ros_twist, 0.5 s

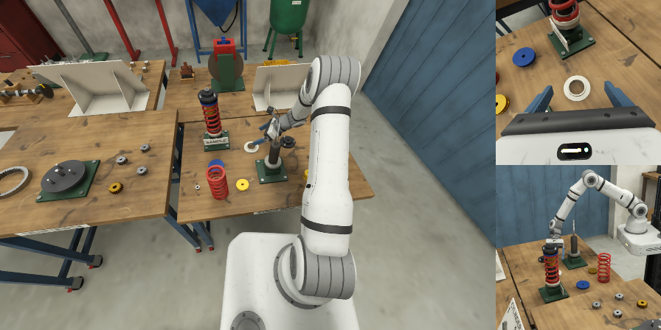R 666 126 100, 19 68 -71, 96 -28 -1, 99. Camera -4 153 784, 58 2 -82, 4 -100 0

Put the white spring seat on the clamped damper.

twist: {linear: {x: 0.003, y: 0.047, z: -0.065}, angular: {x: 0.03, y: 0.00, z: 0.15}}
gripper: {position: 0.099}
